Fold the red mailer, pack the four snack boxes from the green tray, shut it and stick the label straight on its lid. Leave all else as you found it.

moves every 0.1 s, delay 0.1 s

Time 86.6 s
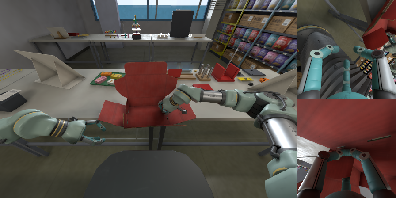C542 R521621364473588540416500446000t500491644i503499643m490504644e602562314 L440612312563574523515458590042t500529646i525485647m475486647e353555251 E500542

L514501498500477472500
L515504501500480472500
L513505502500486476500
L509504503500490483500
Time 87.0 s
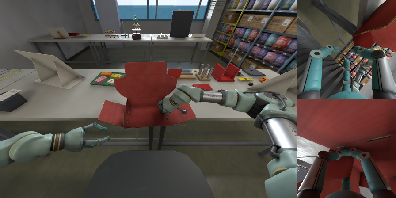C542 R521621364473588540416500446000t500491644i503499643m490504644e602562314 L445612312575550544475461588042t500529646i525485647m475486647e352556244 E500542

L507502503500492488500
L506503503500493490500
L506503502500493490500
L507503502500493488500
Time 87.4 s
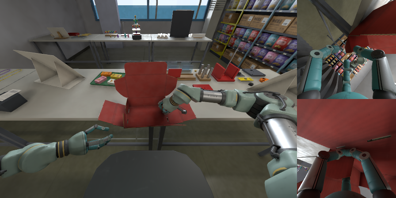C542 R521621364473588540416500446000t500491644i503499643m490504644e602562314 L448613314578535552458468585042t500529646i525485647m475486647e352559246 E500542

L510505503500489482500
L514507505499485475500
L516510506499482471500
L515509506499483472500
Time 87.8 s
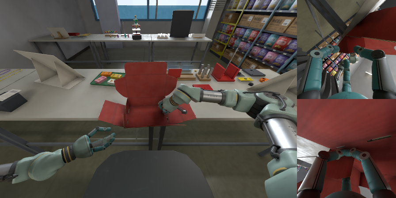C542 R521621364473588540416500446000t500491644i503499643m490504644e602562314 L451615315576519562441479578042t500529646i525485647m475486647e354565253 E500542

L510506503500488481500
hold
hold
hold
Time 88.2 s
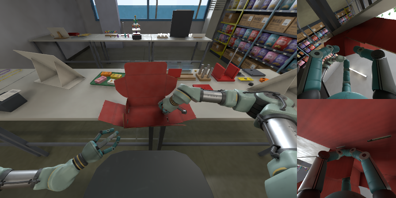C543 R521621364473588540416499446000t500491644i503499643m490504644e602562314 L454617317568500573427498568042t500529646i525485647m475486647e358577260 E500542

hold
hold
R498504498499504500500
R494504498499507500500
R490504498499509501500
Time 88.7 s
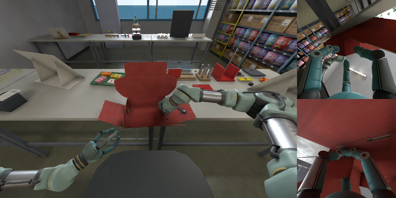C542 R521621364475588541415500448000t500491644i503499643m490504644e601562314 L454617317568500574426497568042t500529646i525485647m475486647e358577260 E500542

R489504498499511501500
R489504499499514501500
R490505501499517500500
R492507502499515500500
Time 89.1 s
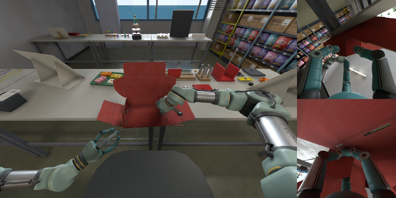C542 R517621364480587544408499461000t500491644i503499643m490504645e596563317 L454617317568500574426497568042t500529646i525485647m475486647e358577260 E500542

R495509501499511500500
R498513500499506500500
R500516499 L501499500
R501517498m534482469
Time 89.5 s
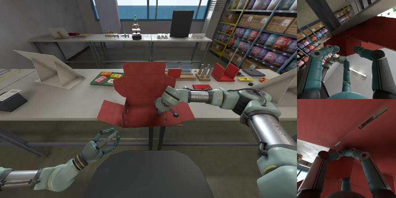C542 R515621366486587548404500473000t500491643i503500643m490504645e591563320 L454617317568500574426497568042t500529646i525485647m475486647e358577261 E500542

Re500509499
hold
hold
hold
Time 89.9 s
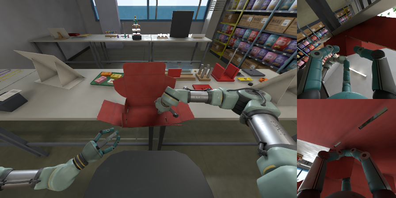C542 R515621366487587548404500473000t500492643i503500643m490505645e591563321 L454617318568500574426497568042t500529646i525485647m475486647e358578261 E500542

L498503503501505507500t500503500i502499500m498498500
L496507505502509514500
L493510507503513518500i502499500m498499500
L494511507503513518500t500501500
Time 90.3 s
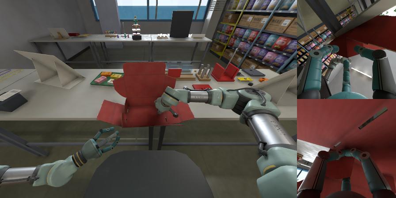C542 R515621366487587548404500473000t500492643i503500643m490505645e591563321 L453619319572506569432489573046t500531646i527484647m473484647e357575261 E500542

L494510509503512517500
L496508513503510514500
L498504519502506509500
L501501523501503505500t500504500i504498500m496498500
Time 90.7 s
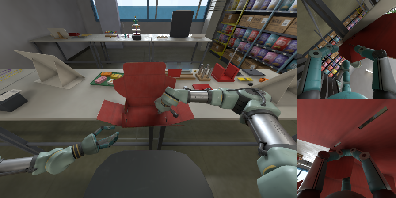C542 R515621366487587548404500473000t500492643i503500643m490505645e591563321 L451623322579518558447474581048t500532646i527484647m473484647e356570261 E500542

L503497518501502505500
L503495509502503508500
L502493503504504510500
L502493500504505511500
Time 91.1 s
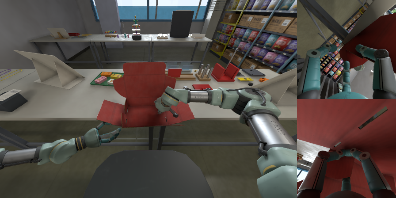C542 R515621366487587548404500473000t500492643i503500643m490505645e591563321 L452622328579524556452468582055t500536647i531482647m469482647e357569264 E500542

L502493501504506510500
L502493501504506511500
L502493501505505511500
L503493501505505511500t500504500i502499500m497498500
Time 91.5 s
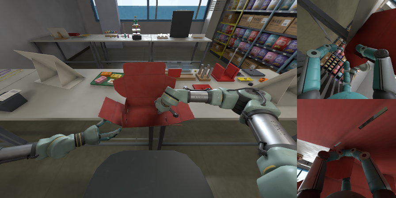C542 R515621366487587548404500473000t500492643i503500643m490505645e591563321 L452620328580532552463458583056t500536646i531482647m469482647e356566263 E500542

L503495501506505509500t500505500
L504496501508505507500i502499500m498499500
L505497501510505506500
L505497501511505505500t500506500i504498500m497498500
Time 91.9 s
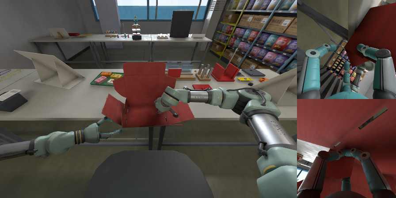C542 R515621366487587548404500473000t500492643i503500643m490505645e591563321 L453619328579536550473448581062t500539646i533481647m466481647e356565263 E500542

L507497501514506506500t500508500i505497500m496497500
L508496501516506506500t500508500
L511497501516505504500
L512497501514502501500
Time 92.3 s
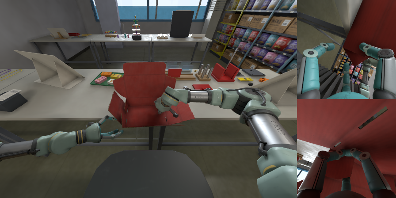C542 R515621366487587548404500473000t500492643i503500643m490505645e591563321 L455618328580533550483432572072t500546646i537478647m463478647e357565265 E500542

L512497503511501499500t500502501m499500500
L510495506510501500500
L507490511508502502500t500500501
L504486516507502504500t500499500
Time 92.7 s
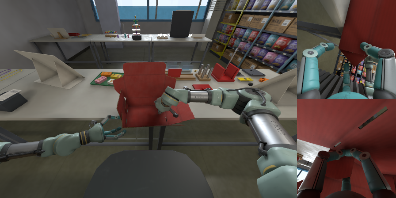C542 R515621366487587548404500473000t500492643i503500643m490505645e591563321 L459617330581525553484423562074t500547647i538478647m462478647e358568268 E500542

L502483518510503506500t500499500e502491510
L502482517515503507500t500501500
L502484513516503506500t500502501
R502518497496500501500 L501487510515502505500t500503501
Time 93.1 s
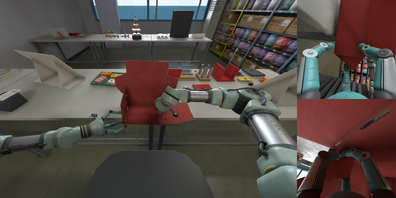C542 R515621367487586549404500473000t500492643i503500643m490504645e591563321 L459611335581524553492414551071t500542646i538478647m461477647e359566271 E500542

L501489508513502504500t500505501
L501490507512501504500
R501518496 L502493505508501503500t500504500m502503499
hold
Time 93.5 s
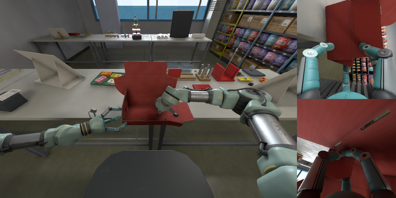C542 R515621367486587548404500473000t500492643i503501643m490505645e591563321 L459607338581519555497407536074t500545647i538478647m461476647e359565271 E500542

hold
Lt500500499i498501500
Lt500494499i492504499m507506499
Lt500493499
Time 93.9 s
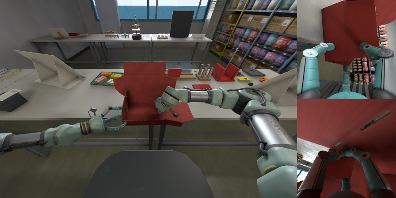C542 R515621366486587548404500473000t500492643i503501643m490505645e591563321 L459607338581519555498406534073t500546646i537479647m462476646e359565272 E500542

Li494504498m507505499e501504499
Lt500493499i495503499m507505499e500509495
Lm507505499e500511494
Lt500495500m505504499e500514492
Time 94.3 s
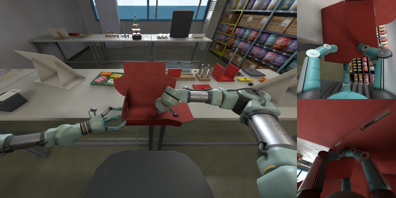C542 R515622366486587548404500473000t500492643i503501643m490505645e591563321 L459607338581518555498406534059t500540646i529483645m466480646e359567271 E500542

Li500500501m504503500e500513493
Lt500498500i502499501m502502500e500514492
Lt500499500m501501500e501514493
Li502499500e502515493
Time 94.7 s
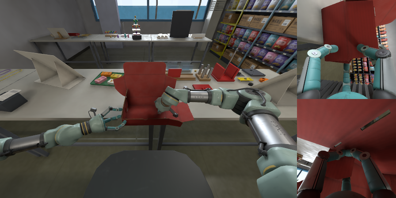C542 R515621367486587548404500473000t500492643i503501643m490505645e591563321 L459607338581518555498406534058t500539646i529483646m467481646e359571268 E500542

Li502499500
L502500502m501500500e502514495
L502501506499502501500t500500501e505523493
L500501509499503501500i501499500e508534489
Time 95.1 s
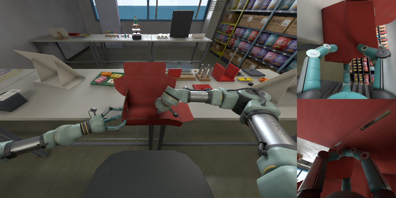C542 R515621367486587548404500473000t500492643i503501643m490505645e591563321 L460607339581519555498406534059t500539646i531482646m466480646e359575265 E500542

L497499510500506502500m501500500e508532489
L499497508500510507500m501500500e506514503
R502516496 L503495507501515514500
L508493507501518518500
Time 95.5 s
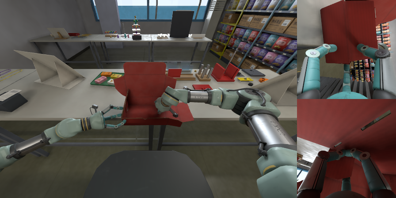C542 R515622367486587548404500473000t500492643i503501643m490505645e591563321 L459607341585523547506406535062t500539647i531482646m464480647e361585262 E500542

L510494507499517520500t500501500
L510495505496514521500
L510497504493510523500m503502500
L510498504490507524500
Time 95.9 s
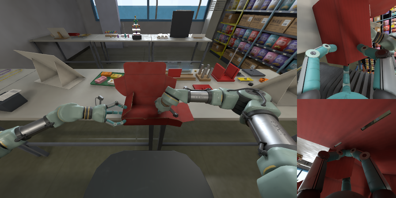C542 R515621367486587548404500473000t500492643i503501643m490505645e591563321 L462606342585544529534412533063t500539647i531482646m463478647e363580273 E500542

L510500504488504525500i501500501
L511501505487503525500
L511503505486502524500
L510504504485502523500
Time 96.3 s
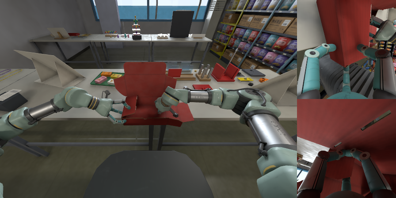C542 R516621367486587548404500473000t500492643i503501643m490505645e591563321 L464606343569570517560431542064t500539647i533480646m463478647e369573287 E500542

L510506504485501523500
L510506503488500524500
Rt500524484 L510505502492500526500
L510505501496500527500
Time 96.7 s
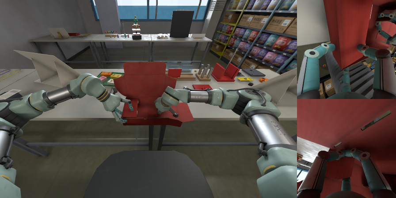C542 R515621366486587548404500473000t500492643i503501643m490505645e591563321 L466608343547588503576458550066t500539647i535479647m463478647e379565302 E500542

L509506500498500527500
L508509500499500527500
L506512500499500526500i498502500m502501500
L503514499500500519500i499501500m500499500
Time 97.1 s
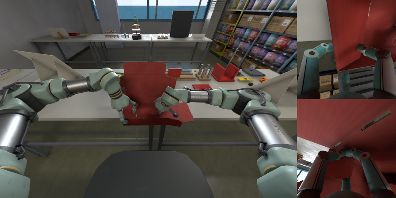C542 R515621366486587548404500473000t500492643i503501643m490505645e591563321 L467611343516599500585487551066t500539647i536478647m464479647e392555314 E500542

L500515498500500512500t500497499i497504499m504502499
L498514497500500506500t500493499i491508498m509506498
L497512496500500504500t500494499i492506498m507505498
L497511496i492505498m506504499
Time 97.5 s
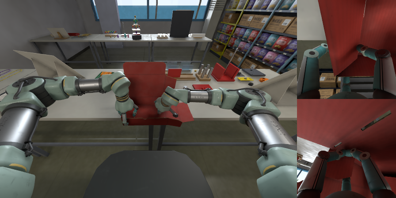C542 R515621366486587548404499473000t500492643i503501643m490505645e591563320 L467616342501600500586499551060t500536646i534480646m467481646e400552319 E500542

L497510496t500496499i492505498m506503499
L497508496t500493499i490507498m508504499
L496506496t500492499i490507498m508504499
L496505496t500491498i489508497m508504498
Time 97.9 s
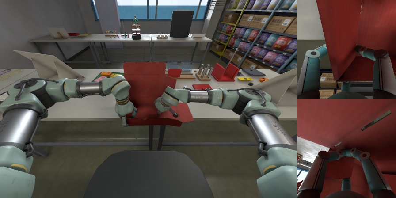C542 R515621366486587548404499473000t500492643i503501643m490505645e591563320 L466619341500600500586500551049t500532645i529482645m473484645e400554319 E500542

L496504496t500491498i488508497m509504498
L497503496t500491498i488508496m510504497
L497503496i488508496m510503497
L497503496t500494499
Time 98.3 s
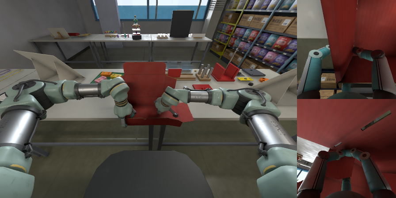C542 R515621366486587548404500473000t500492643i503501643m490505645e591563320 L465620339500600500586500551035t500524644i524486645m478488644e398554318 E500542

L497503496t500496499
L497503496m506501499
L497503495i492505498
L497503496t500492498i490505497m507501499
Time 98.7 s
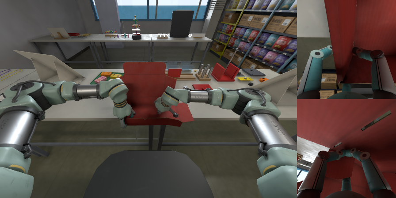C542 R515621366486587548404499473000t500492643i503501643m490505645e591563320 L464621338500600501586499551032t500524645i522488644m481489644e397555317 E500542

Lm505501499
hold
Li492506497
hold
L497502498t500486495i487510494m510505496
L495502499t500480491i480514489m516509491
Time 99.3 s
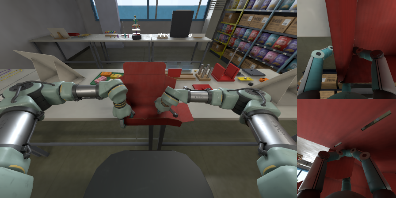C542 R515621366486587548404499473000t500492643i503501643m490505645e591563320 L463621338500600501586499551030t500525645i520488645m482489644e396555317 E500542

L493502500499501501500i479514488m517510490
L492502500t500478490i478514487m519510489
L491501501499501501500t500477489i478514487m521509489
L490501501m522509488
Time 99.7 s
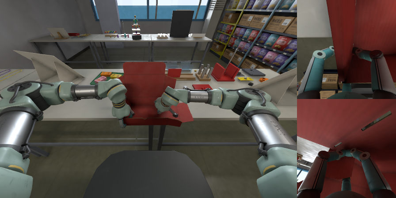C542 R515621366486587548404499472000t500492643i503501643m490505645e590563320 L462621338500600501587499550025t500522645i517491644m482493643e395555317 E500542

L490500502499501501500t500478489i479514487m524508487
L490500502i479513486m523506487
L491499502500501500500i479513485m523504487
Li479512485
